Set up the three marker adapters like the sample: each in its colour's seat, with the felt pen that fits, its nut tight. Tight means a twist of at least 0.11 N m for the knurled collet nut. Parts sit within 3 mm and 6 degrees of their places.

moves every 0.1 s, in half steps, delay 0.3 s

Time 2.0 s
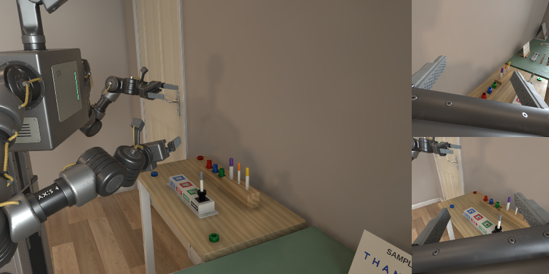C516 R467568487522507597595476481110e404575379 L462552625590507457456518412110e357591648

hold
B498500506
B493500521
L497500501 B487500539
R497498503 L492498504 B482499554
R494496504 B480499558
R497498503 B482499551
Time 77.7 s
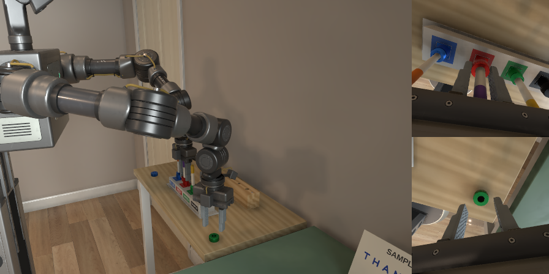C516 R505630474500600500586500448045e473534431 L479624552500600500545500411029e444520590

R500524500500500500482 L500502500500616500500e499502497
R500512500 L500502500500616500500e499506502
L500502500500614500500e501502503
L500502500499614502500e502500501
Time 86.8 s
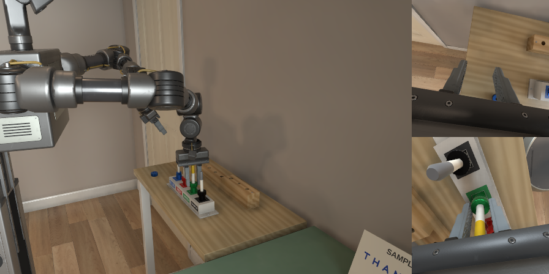C516 R488623537500600500402500482029e474529483 L450598629548585522541500409045e397515666

R500502500502570501500
hold
hold
hold
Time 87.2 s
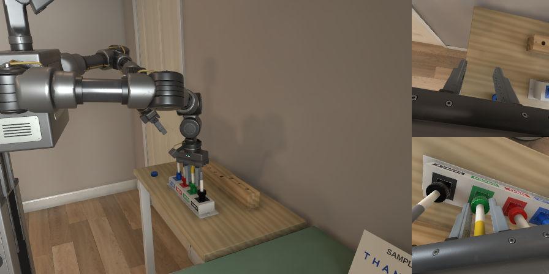C516 R488623537501600500423500564029e474529483 L450598629548585522541500409045e397515666

R500502500499500502510
R500502500499500502508
hold
hold
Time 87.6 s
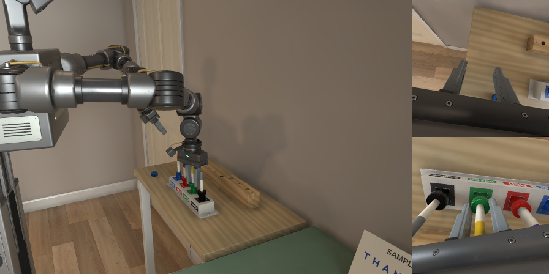C516 R488623537500600500427500569029e474529483 L450598629548585522541500409045e397515666

R500498500500474500500
R500498500500430500500e499478508
R500498500500396500500
R500500500500386500500
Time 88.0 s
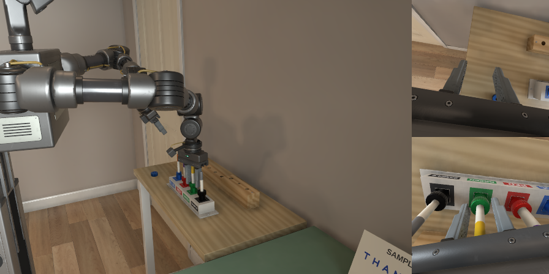C516 R488623537500600500426500568037e474529483 L450598630548585522541500409045e397515666

R500498500500384500500e499468515
R498500499502384501500
R500498500502386501500
R501500498501386498500
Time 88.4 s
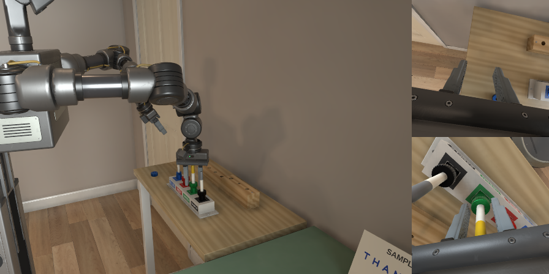C516 R488623537500600500400500501037e474525485 L450598630548585522541500409045e397515666

R500498500501384498500e497482508
R500500500500384500500e499496504
R500500500500384500500e501506498
R501500498500384500500
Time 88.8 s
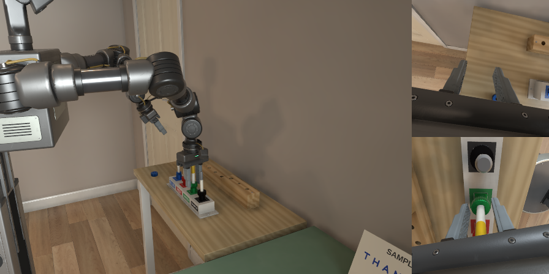C516 R488623536500600500432500427037e473519487 L450598629548585522541500409045e397515666

R501498498500384500500e499494502
R498500499500384500500e500502500
R498500499500386500500e501504498
R500500500500386500500e499500502
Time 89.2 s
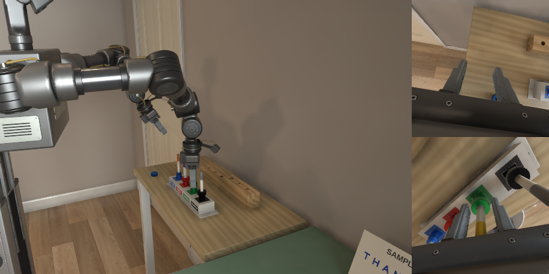C516 R488623536500600500509500400037e473518488 L450598629548585522541500409045e397515666

R500500500500384500500e500500500
R500498500500386500500e500498500
R500498500500384500500e501500498
R500500500502384501500e501500496
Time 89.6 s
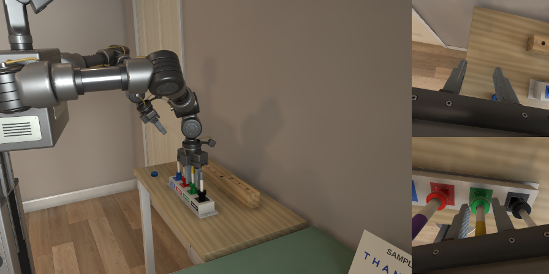C516 R488623537500600500586500449037e473518488 L450599629548585522541500409045e397515666

R500502500502384501500e501498498
R501500498500386500500e499494502
R500498500500386500500e500502500
R500498500500384500500
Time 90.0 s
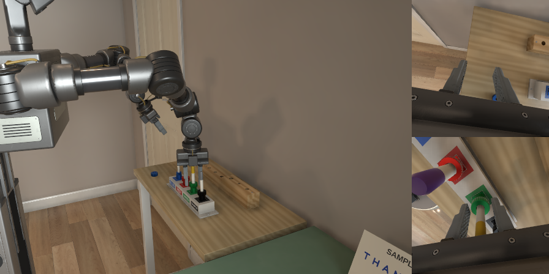C516 R488623537500600500598500520037e473518488 L450598630548585522541500409045e397515666

R500500500500408500500
R498500499500454500500
hold
hold
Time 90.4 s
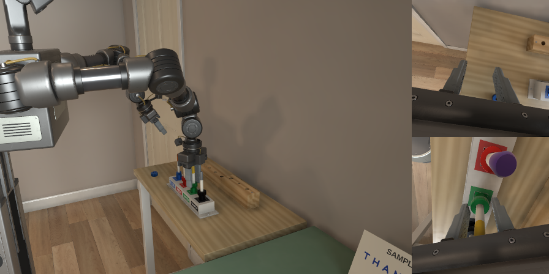C516 R488623537500600500552500585037e473517488 L450598629548585522541500409045e397515666

R500500500500500500489
hold
R500500500
hold
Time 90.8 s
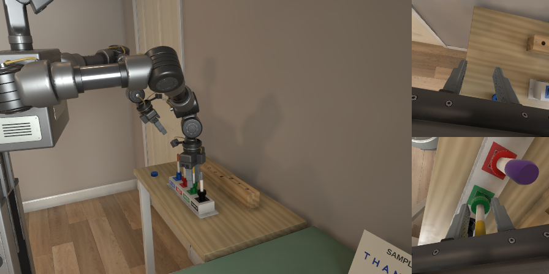C516 R488623537500600500542500591037e472515489 L450598629548585522541500409045e397515666

R500500500500526500500
R500500500500570500500
R500500500500604500500
R500502500500614500500
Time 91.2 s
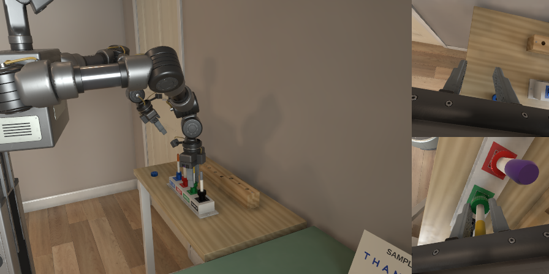C516 R488623537500600500543500590029e472515489 L450598629548585522541500409045e397515666

R500502500500614500500
R500502500500614500500
R500502500500616500500
R500502500500616500500
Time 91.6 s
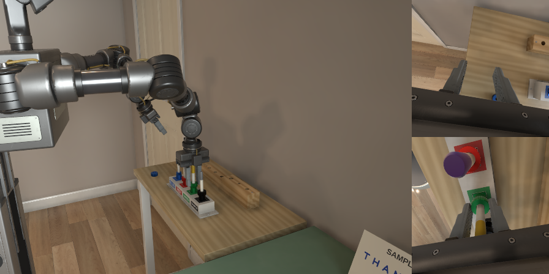C516 R488623536500600500592500538029e474520487 L450598629548585522541500409045e397515666

R500502500500616500500
R500502500500616500500e501520496
R500502500500616500500e501510498
R500502500500616500500e501502498
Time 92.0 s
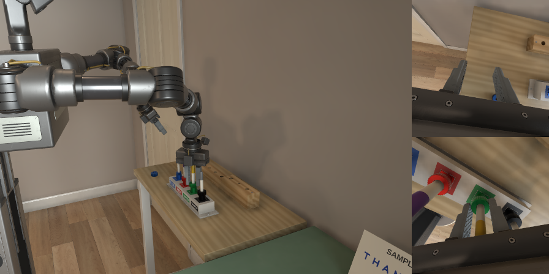C516 R488623536500600500585500448029e474528483 L450598629548585522541500409045e397515666

R500502500500614500500e501506498
R500502500500614500500e500500500
R500502500500616500500e500500500
R500502500500616500500e500498500
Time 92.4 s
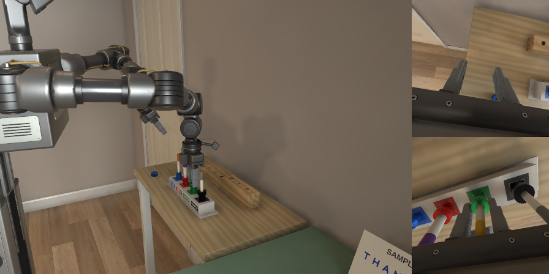C516 R488623536500600500519500402029e474530483 L450598630548585522541500409045e397515666

R500502500500616500500e501502503
R500502500500616500500e500502500
R500502500500616500500e500502500
R500502500500616500500e501500504
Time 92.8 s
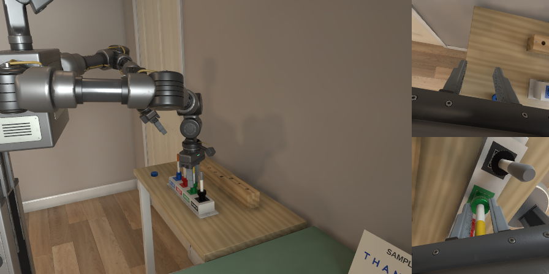C516 R488623537500600500448500415029e474529483 L450598629548585522541500409045e397515666

R500502500500614500500e500504500
R500502500500616500500e499500497
R500502500500616500500e499502497
R500502500500616500500e499498502
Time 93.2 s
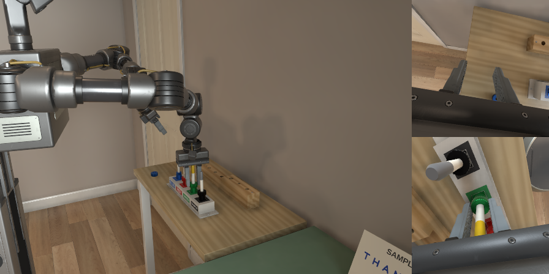C516 R488623537500600500402500481029e474529483 L450598629548585522541500409045e397515666

R500502500500590500500
R500502500500546500500
hold
R500502500502502501500
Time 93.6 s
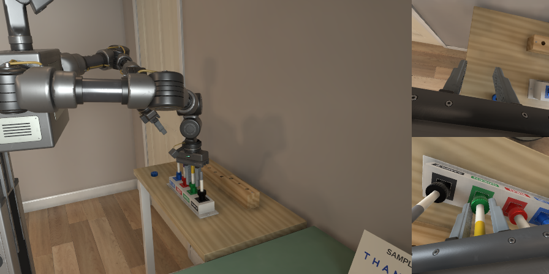C516 R488623537500600500420500560029e474530483 L450598629548585522541500409045e397515666

hold
hold
R500502500500498500508
hold
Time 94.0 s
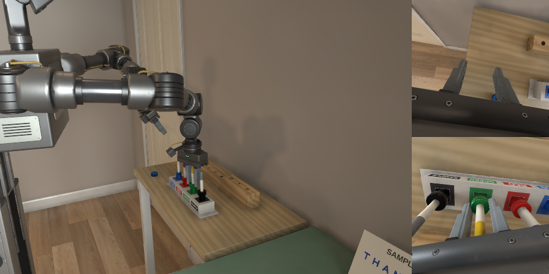C516 R488623537500600500428500569029e474530483 L450598629548585522541500409045e397515666

hold
hold
hold
hold
R498498499500474500500
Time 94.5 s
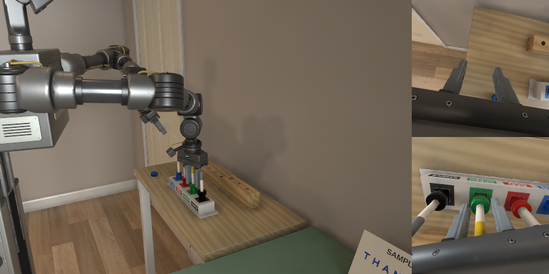C516 R488623537500600500427500569037e474530482 L450598629548585522541500409045e397515666

R498500499500430500500
R500500500500398500500e500470513
R503498499500388500500
R501498498500384500500
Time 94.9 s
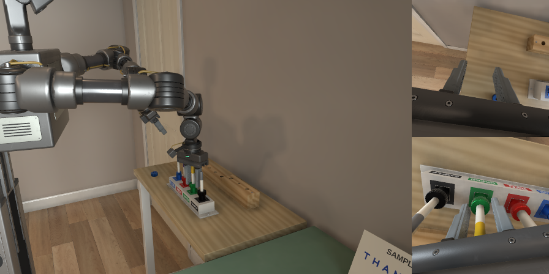C516 R488623537500600500419500558037e474530483 L450598629548585522541500409045e397515666

R498500499500382500500
R500500500500384500500e496468518
R500498500500384500500
R500498500501384498500e497478509
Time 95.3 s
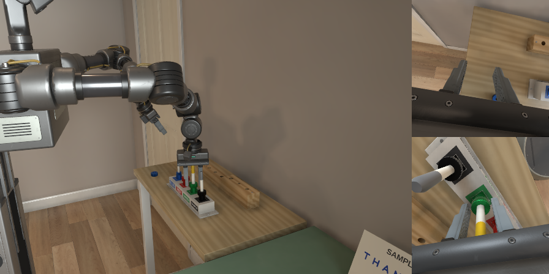C516 R488623536499600500402499481037e474524485 L450598630548585522541500409045e397515666

R498500499500384500500e502492501
R501500498500386500500e499496502
R501500498500384500500e499498502
R500500500500384500500e503500497
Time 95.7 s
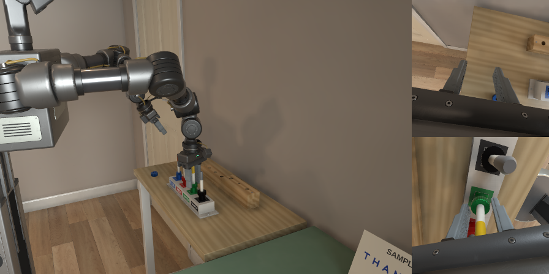C516 R488623537500600500449500414037e473519488 L450599630548585522541500409045e397515666

R499498502500386500500e503500497
R500500500500386500500e500502500
R500500500500384500500e499498502
R501500498500384500500e500496500
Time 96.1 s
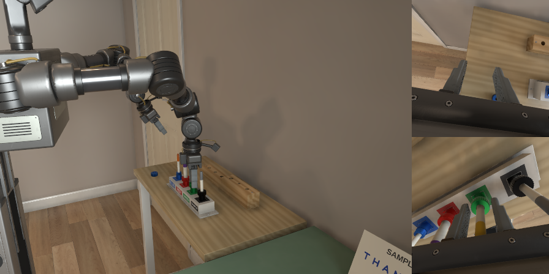C516 R488623537500600500530500405037e473518488 L450598629548585522541500409045e397515666

R500498500500384500500e500500500
R500500500500384500500e504502495
R500500500502386501500
R501500498500386500500e500494500
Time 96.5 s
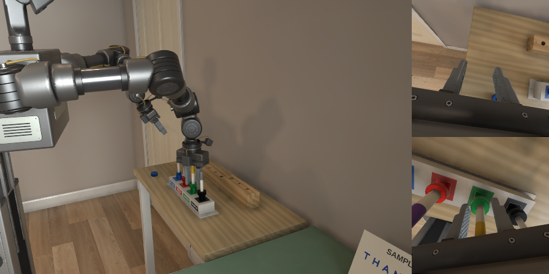C516 R488623536500600499591500458037e473518488 L450598630548585522541500409045e397515666

R500498500500384500500e501502498
R498500499500382500500
R500498500500386500500
R500498500500410500500
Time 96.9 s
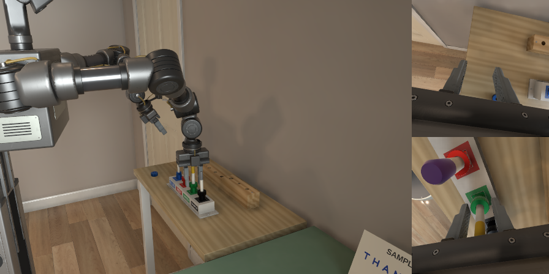C516 R488623536500600500587500549037e473518488 L450599630548585522541500409045e397515666

R499498502500454500500
R500500500
hold
R501500498500500500490
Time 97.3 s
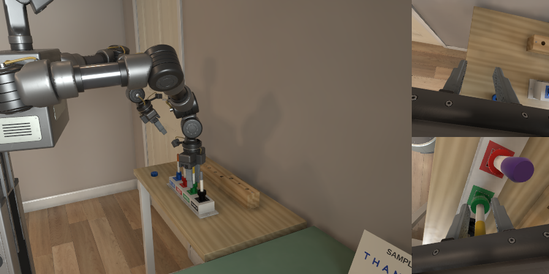C516 R488623536500600500544500590037e472514490 L450598630548585522541500409045e397515666

hold
hold
hold
hold
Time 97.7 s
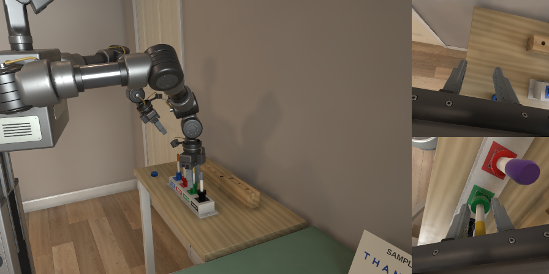C516 R488623536500600500542500591037e472514490 L450598629548585522541500409045e397515666

hold
R500500500500526500496
R500500500500570500500
R500500500500602500500
R500502500500614500500
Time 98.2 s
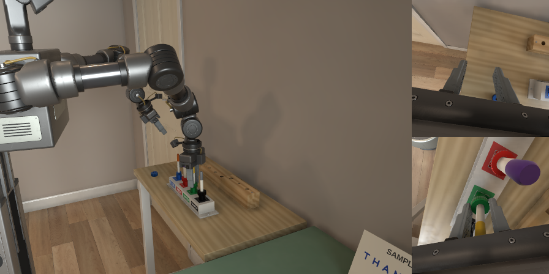C516 R488623537500600500542500591030e472514490 L450598629548585522541500409045e397515666

R500502500500616500500
R500502500500616500500
R500502500501614498500
R500502500501614498500
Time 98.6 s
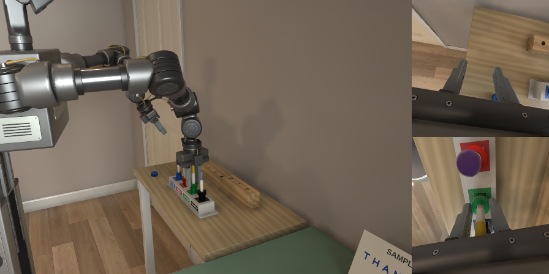C516 R488623536500600499588500548029e473519488 L450598629548585522541500409045e397515666

R500502500502616501500 L498506495499496504500e514490490
R500502500500616500500 L495514485497490508500e534478476
R500502500500616500500e499518496 L493522474493482514500e552476462
R500502500500614500500e500512500 L489530466489474519500
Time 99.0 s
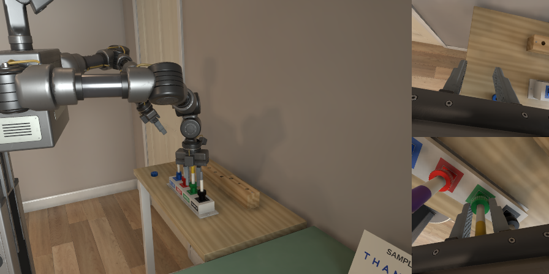C516 R488623536500600500594500467029e474525484 L450598629548585522541500409045e397515666

R500502500500616500500e499502497 L485536460486470520500
R500502500500614500500e500498500 L485538458486468520500e552496457
R500502500500616500500e500500500 L486536457484468520500e548492456
R500502500500614500500e501500504 L486534457484470520500
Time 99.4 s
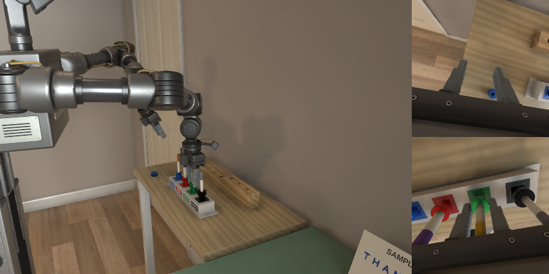C516 R488623536500600500538500408029e474530483 L448603625537590523552500415045e406512660

R500502500500614500500e499502497 L484536456482470519500
R500502500500616500500e501500503 L486536457481470518500
R500502500500618500500e500500500 L488536457479468516500
R500502500500616500500e500502500 L490538458477470515500e504544499
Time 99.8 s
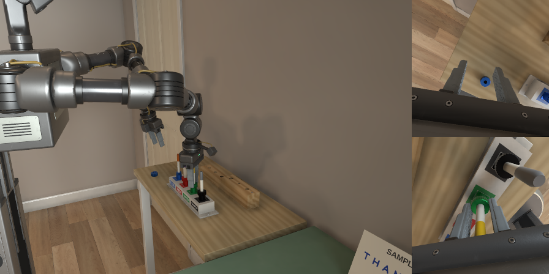C516 R488623537500600500457500410029e474530483 L445611616519596519570500429045e416512651

R500502500500614500500e499498502 L490542458481474512500e503550503
R500502500500614500500 L490546462486480508500
R500502500500616500500e500502500 L494546470492488504500
R500502500502616501500e501496498 L497540484
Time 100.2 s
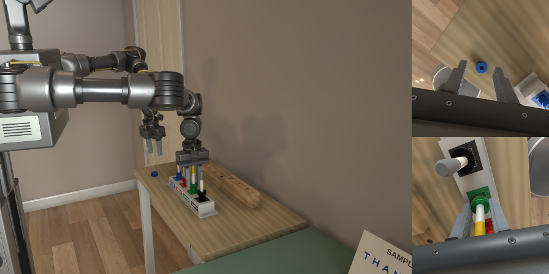C516 R488623537500600500404500472029e474530483 L443619607504600507584500446045e418519649

R500502500502590501500e501494498 L498526493
R500502500500546500500
hold
R500502500500502500500
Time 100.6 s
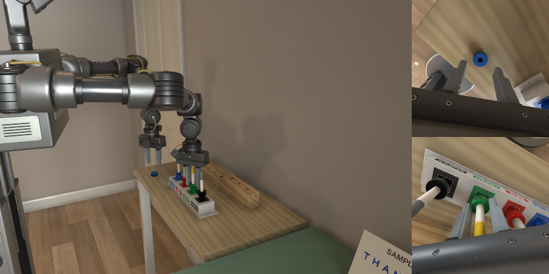C516 R488623537500600500414500552029e474530483 L441628601500600501589500455045e420528648

hold
hold
R500502500500498500510
R500502500500498500508
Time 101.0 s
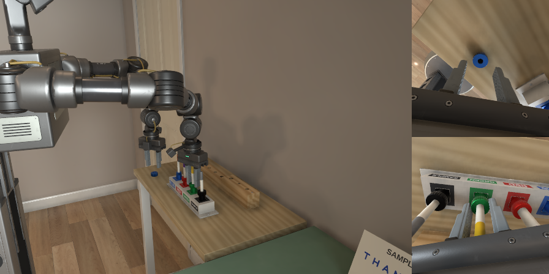C516 R488623537500600500427500569029e474529483 L441629600500600500589500455045e420529648

hold
hold
R500498500500474500500
R500498500500430500500
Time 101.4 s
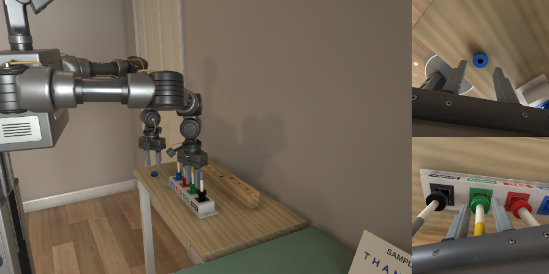C516 R488623537500600500427500569037e474529483 L441629600500600500589500455045e420529648

R500498500500396500500e500470513
R498500499500386500500
R498498499500384500500
R498500499500386500500
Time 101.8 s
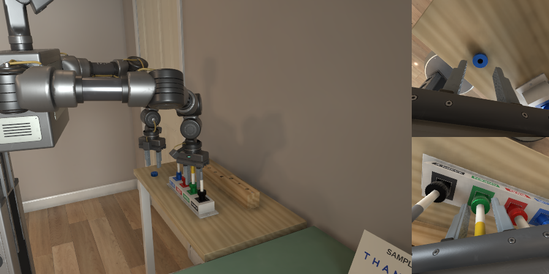C516 R488623537500600500405500532037e474526484 L441629600500600501589500455045e420529648

R503498499500384500500e493466519
R501500498500384500500
R500498500500384500500e497486508
R498500499500386500500e501502498
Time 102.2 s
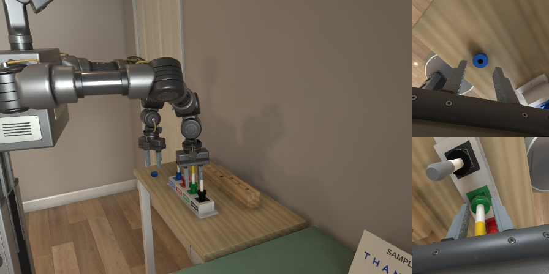C516 R488623536500600500413500451037e473520487 L441629600500600501589500455045e420529647

R500500500500386500500e500502500
R501500498500384500500e499498502
R500500500500384500500e499500502
R499498502500384500500e503502497
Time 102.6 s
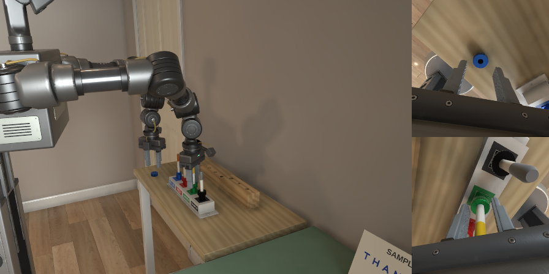C516 R488623537500600500468500405037e473519488 L441629600500600500589500455045e420529648

R499500502500384500500e503502497
R501500498500384500500e500498500
R501500498500384500500e500498500
R500498500500384500500e500498500
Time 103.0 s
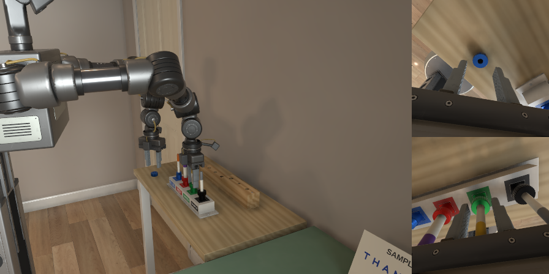C516 R488623537500600500558500418037e473519488 L441629600500600500589500455045e420529648

R500500500500384500500e500502500
R500500500500384500500e501504498
R500500500502386501500
R498500499502384501500e501494498
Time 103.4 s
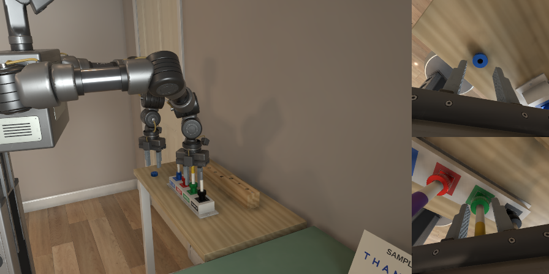C516 R488623537500600499599500489037e473518488 L441629600500600500589500455045e420529648

R500498500500384500500e500498500
R500500500500384500500
R500500500500410500500
R500498500500456500500
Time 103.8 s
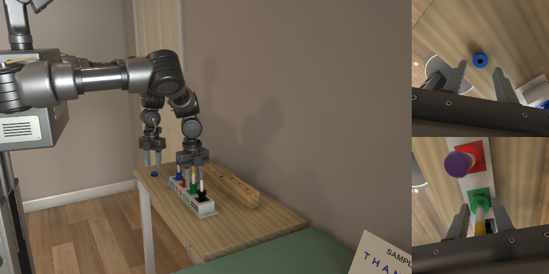C516 R488623537500600500581500558037e473517488 L441629600500600500589500455045e420529648

R498500499500488500500
hold
R500500500500500500488
hold
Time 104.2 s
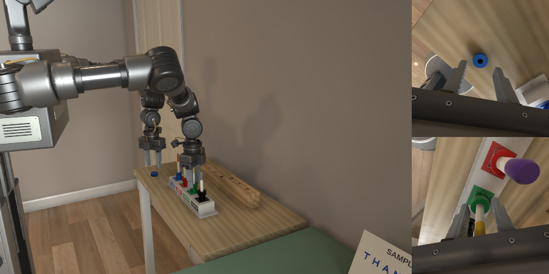C516 R488623537500600500542500591037e472516489 L441629600500600500589500455045e420529648

hold
hold
R498500499500526500500
R498500499500570500495
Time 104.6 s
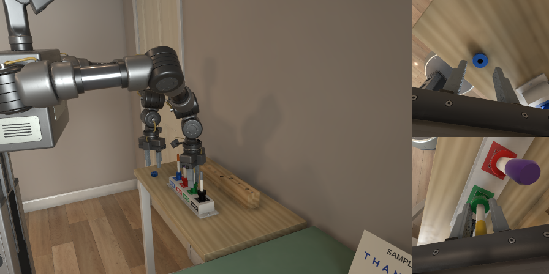C516 R488623537500600500542500591029e472516490 L441629600500600500589500455045e420529648

R500500500500602500500
R500502500500614500500
R500502500500616500500
R500502500500616500500
